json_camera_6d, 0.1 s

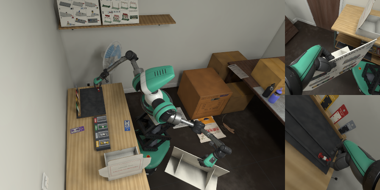R -503 -94 2137, -14 55 82, -91 25 -32, 15, tips 15 26 125, 15 68 126, 7 44 74, -10 40 66, -21 39 60. L 431 485 1428, -35 22 91, 54 -75 39, 0, tips 15 -40 124, 21 -52 126, 4 -52 125, -13 -50 121, -27 -48 109. Base. Camera 1553, 7 -70 -71
{"right": {"position": [-0.503, -0.094, 2.137], "rotation": [0.380, 0.795, -0.472, -0.914, 0.247, -0.321], "gripper": 0.015, "thumb": [0.015, 0.026, 0.125], "index": [0.015, 0.068, 0.126], "middle": [0.007, 0.044, 0.074], "ring": [-0.010, 0.040, 0.066], "little": [-0.021, 0.039, 0.060]}, "left": {"position": [0.431, 0.485, 1.428], "rotation": [-0.768, -0.626, -0.138, 0.539, -0.747, 0.389], "gripper": 0.000, "thumb": [0.015, -0.040, 0.124], "index": [0.021, -0.052, 0.126], "middle": [0.004, -0.052, 0.125], "ring": [-0.013, -0.050, 0.121], "little": [-0.027, -0.048, 0.109]}, "base": [0.000, 0.000, 0.000]}

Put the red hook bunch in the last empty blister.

{"right": {"position": [-0.505, -0.081, 2.151], "rotation": [0.382, 0.791, -0.478, -0.914, 0.246, -0.324], "gripper": 0.016, "thumb": [0.015, 0.025, 0.125], "index": [0.015, 0.069, 0.126], "middle": [0.007, 0.044, 0.074], "ring": [-0.010, 0.040, 0.065], "little": [-0.021, 0.039, 0.059]}, "left": {"position": [0.431, 0.484, 1.427], "rotation": [-0.768, -0.626, -0.137, 0.540, -0.748, 0.387], "gripper": 0.000, "thumb": [0.018, -0.066, 0.112], "index": [0.019, -0.032, 0.116], "middle": [0.004, -0.049, 0.124], "ring": [-0.012, -0.046, 0.120], "little": [-0.027, -0.047, 0.108]}, "base": [0.000, 0.000, 0.000]}
